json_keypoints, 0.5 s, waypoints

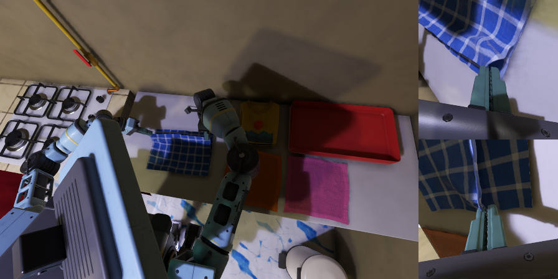R 554 -165 63, -41 -1 -91, 91 0 -41, 2. L 543 129 52, 6 -70 -71, -7 70 -71, 2. Base. Camera 242 -317 898, 33 16 -93, 16 -98 -11
{"right": {"points": [603.3, -164.0, 171.7, 543.6, -164.9, 67.1, 563.6, -164.9, 58.0]}, "left": {"points": [536.6, 213.2, 136.7, 542.7, 136.3, 44.1, 544.2, 121.0, 59.5]}, "base": [0.0, 0.0, 0.000]}

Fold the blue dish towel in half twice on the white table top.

{"right": {"points": [618.4, -162.9, 158.1, 555.5, -164.1, 55.3, 576.1, -164.1, 45.2]}, "left": {"points": [548.7, 214.0, 125.4, 555.2, 137.7, 32.3, 556.7, 121.6, 48.4]}, "base": [-0.2, 0.0, 0.000]}
